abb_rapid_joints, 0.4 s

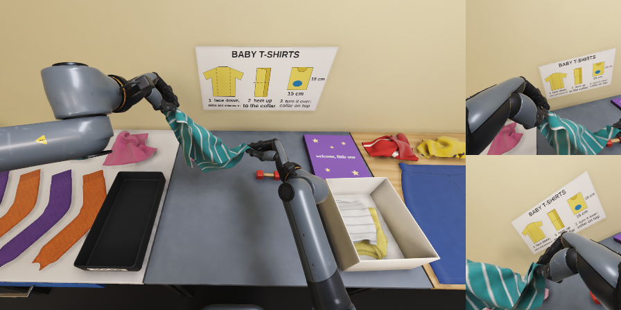R joints -9 1 -16 118 30 -33 43, 568 -57 266, 37 88 -30, 93 -35 13, 0, tips 16 41 123, 24 51 125, 6 49 125, -13 48 121. L joints 63 97 -64 141 40 -45 104, 550 153 440, 28 -41 -87, -96 -16 -24, 0, tips 16 -46 120, 24 -57 124, 6 -58 124, -13 -52 121. Torso joints 765. Base. Head 0 49. Camera 128 0 738, 66 0 -75, 0 -100 0
T_ROB_R: MoveAbsJ [-8.6,1.0,-15.7,118.0,30.4,-33.4,43.2], vmax, fine, tool0;
T_ROB_R: g_MoveTo 0.0;
T_ROB_R: Set_thumb [16.2,40.9,123.5];
T_ROB_R: Set_index [23.8,50.9,125.1];
T_ROB_R: Set_middle [5.6,49.4,124.8];
T_ROB_R: Set_ring [-12.6,47.7,121.2];
T_ROB_L: MoveAbsJ [62.6,96.6,-64.5,141.1,40.0,-45.2,103.7], vmax, fine, tool0;
T_ROB_L: g_MoveTo 0.0;
T_ROB_L: Set_thumb [16.2,-46.2,120.3];
T_ROB_L: Set_index [24.4,-56.6,124.2];
T_ROB_L: Set_middle [5.6,-57.9,124.0];
T_ROB_L: Set_ring [-13.0,-51.8,121.1];
Set_torso [765.3];
Set_base [0.0,0.0,0.0];
Set_head [0.1,48.7];

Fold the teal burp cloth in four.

T_ROB_R: MoveAbsJ [-3.4,10.0,-17.2,124.3,25.9,-43.3,46.4], vmax, fine, tool0;
T_ROB_R: Set_thumb [21.7,74.4,105.7];
T_ROB_R: Set_index [21.8,28.1,114.1];
T_ROB_R: Set_middle [5.6,38.2,119.1];
T_ROB_R: Set_ring [-13.1,47.6,121.3];
T_ROB_L: MoveAbsJ [53.9,103.0,-66.8,138.0,36.1,-24.9,106.1], vmax, fine, tool0;
T_ROB_L: Set_thumb [20.9,-68.7,108.4];
T_ROB_L: Set_index [22.5,-39.0,116.4];
T_ROB_L: Set_middle [5.6,-49.0,119.7];
T_ROB_L: Set_ring [-13.1,-51.8,121.1];
Set_base [-0.1,0.0,0.0];
Set_head [0.0,48.7];
